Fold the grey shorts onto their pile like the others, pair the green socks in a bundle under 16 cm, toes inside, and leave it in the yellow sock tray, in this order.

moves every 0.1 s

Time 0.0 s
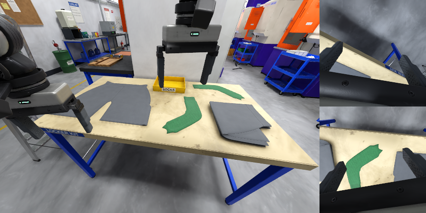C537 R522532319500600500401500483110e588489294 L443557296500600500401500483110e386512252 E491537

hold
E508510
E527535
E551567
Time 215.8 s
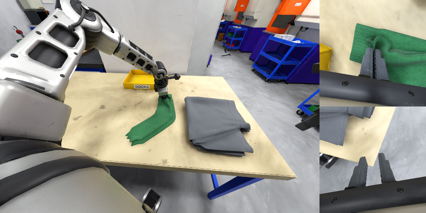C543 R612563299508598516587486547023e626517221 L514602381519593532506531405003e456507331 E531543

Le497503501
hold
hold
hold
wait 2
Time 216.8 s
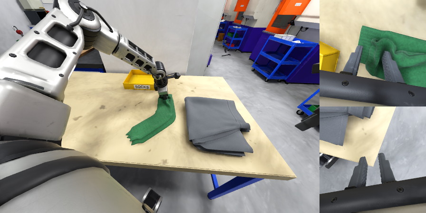C543 R612563299508598516587486547023e626517221 L515600384521590537506537407045e455507331 E531543

L499493512506498499500e495502500
L499492511506498499500e496500500
L499490506
L497488500500500500500
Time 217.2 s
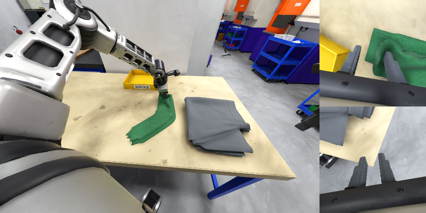C543 R612564299508598516587486547023e626517221 L514596387520588544508543410045e453507331 E531543

L495486497498501500500
L494484497498501500503
L492483497498500501500
L491483496498500501500
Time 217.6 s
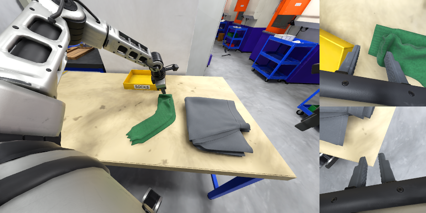C543 R612564299508598516587486547023e626517221 L511589386520589541507540409048e449504329 E531543

L490484496497501501500
L489486496
L490488496498500500500
L490490495498500501500
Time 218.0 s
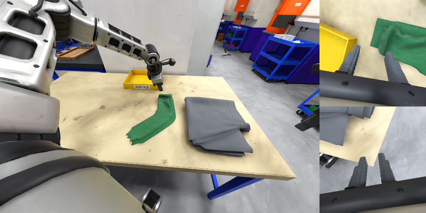C543 R612564299508598516587486547023e626517221 L507583384520590538506537407048e443501327 E531543

L490491495498500501500
L490491495498501501503
L489492495497501501500
L489492495
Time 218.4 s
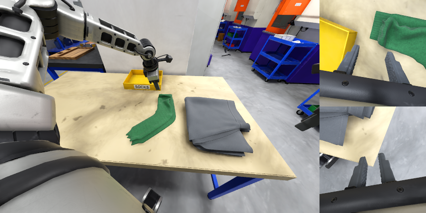C543 R612564299508598516587486547023e626517221 L502579382519592534505534406051e438500325 E531543

L489492494498500501500
L488493494498500501500
L487493494497500501500
L487493493
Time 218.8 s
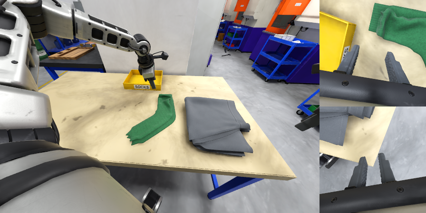C543 R612564299508598516587486547023e626517221 L497576379518593531504531405051e433500323 E531543

L488493492498500501500
L487493492498501501500
L487494492497501501500
L486494492497500501500
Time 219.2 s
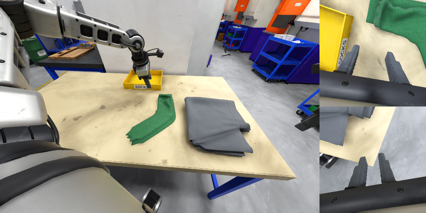C543 R612564299508598516587486547023e626517221 L492573376518594529503529404051e427499320 E531543

L486494492498500501500
L485495492498500501503e485506493
L485495491498500501500
L485495491498501501500
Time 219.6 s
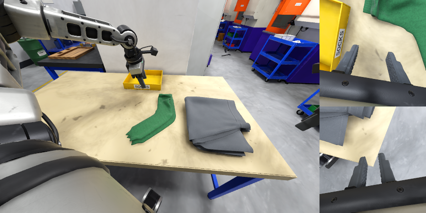C543 R612563299508598516587486547023e626517221 L485570372516595525502525403054e420501316 E531543

L485495491498501501500
L484497490497500501500
L483497490497500501500
L483497490498500501500
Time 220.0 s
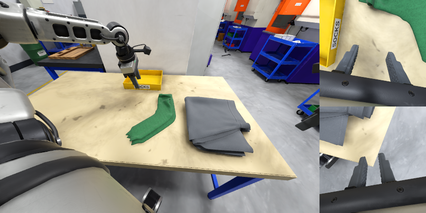C543 R612563299508598516587486547023e626517221 L478569368516596522501522402054e413504312 E531543

L483498489498500501500
L483498489498500501500
L484499490498501501500
L486500491498501501500
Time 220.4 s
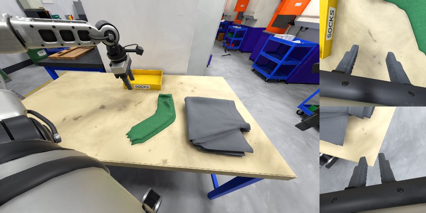C543 R612563299508598516587486547023e626517221 L471568363515597519500519402054e407509308 E531543

L490500493498500501500
L493500496
L496500498
hold
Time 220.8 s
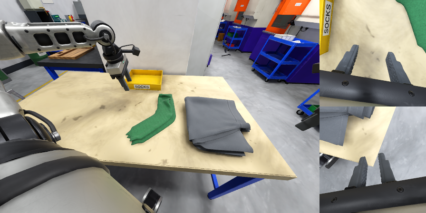C543 R612563299508598516587486547023e626517221 L468568361514597518500518402054e404513306 E531543

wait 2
B500500504
B500500517
B500500534
R499500501 L498501500 B500500549
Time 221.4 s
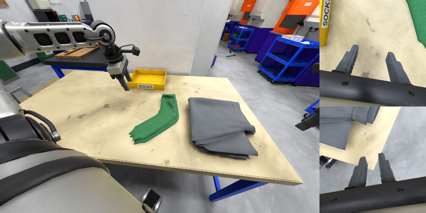C543 R612563299508598516587486547023e626517221 L468568361514597518501518402054e404513307 E531543

R498500501 B500500560
R499500501 L499500499 B500500566
B500500566
B500500560
